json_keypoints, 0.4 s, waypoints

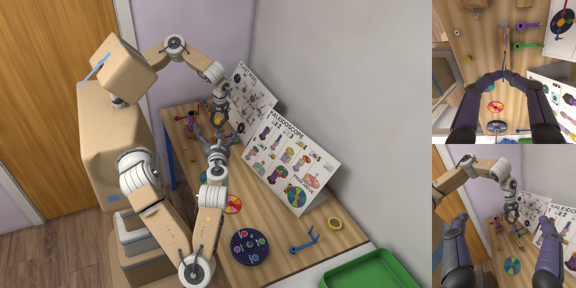R 325 -126 403, 33 94 -7, 92 -33 -21, 126, tips 0 -74 146, 0 74 147. L 444 132 182, 0 0 -100, 100 0 0, 0, tips 0 6 146, 0 -8 146. Base. Camera 37 -848 1098, 27 66 -70, 93 -35 2
{"right": {"points": [285.3, -239.1, 411.1, 257.5, -101.6, 417.9, 391.8, -150.5, 387.8], "thumb": [0.0, -74.4, 146.1], "index": [0.0, 73.6, 146.7]}, "left": {"points": [443.8, 131.6, 302.2, 453.9, 131.8, 182.2, 433.9, 131.8, 182.2], "thumb": [0.0, 5.6, 145.6], "index": [0.0, -8.5, 146.0]}, "base": [0.0, 0.0, 0.000]}

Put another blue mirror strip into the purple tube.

{"right": {"points": [285.0, -239.4, 411.2, 257.1, -101.9, 417.7, 391.5, -150.8, 387.9]}, "left": {"points": [451.6, 164.5, 376.8, 458.8, 162.9, 256.6, 439.5, 168.2, 257.0], "thumb": [0.0, -6.8, 139.3], "index": [0.0, 9.5, 137.1]}, "base": [0.2, 0.0, 0.000]}
